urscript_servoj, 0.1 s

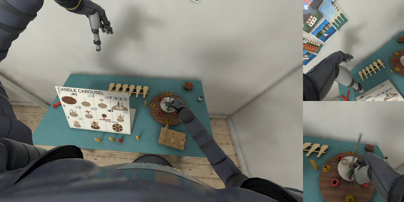R joints 6 18 -38 104 -5 -56 68, 493 -52 101, 15 41 -90, 97 -25 5, 5, tips 16 33 124, 16 61 126, 7 44 68, -10 41 60, -22 40 55. L joints 88 58 -57 116 72 -97 51, 514 255 515, 0 0 -100, -100 0 0, 96, tips 15 12 123, 21 -106 124, 4 -106 125, -13 -107 122, -28 -104 102. Torso joints 816. Base. Camera 118 11 753, 52 8 -85, 15 -99 0
servoj([0.1027, 0.3105, -0.6560, 1.8229, -0.0826, -0.9821, 1.1889]) # right
rq_move(242) # right
set_thumb([0.016, 0.033, 0.124]) # right
set_index([0.016, 0.061, 0.126]) # right
set_middle([0.007, 0.044, 0.068]) # right
set_ring([-0.010, 0.041, 0.060]) # right
set_little([-0.022, 0.040, 0.055]) # right
servoj([1.5325, 1.0140, -0.9998, 2.0162, 1.2483, -1.6860, 0.8827]) # left
rq_move(0) # left
set_thumb([0.015, 0.012, 0.123]) # left
set_index([0.021, -0.106, 0.124]) # left
set_middle([0.004, -0.106, 0.125]) # left
set_ring([-0.013, -0.107, 0.122]) # left
set_little([-0.028, -0.104, 0.102]) # left
set_torso([0.816])
set_base([0.000, 0.000, 0.0000])

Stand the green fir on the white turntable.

rq_move(236) # right
set_thumb([0.015, 0.031, 0.124]) # right
set_index([0.016, 0.063, 0.126]) # right
set_little([-0.021, 0.040, 0.055]) # right
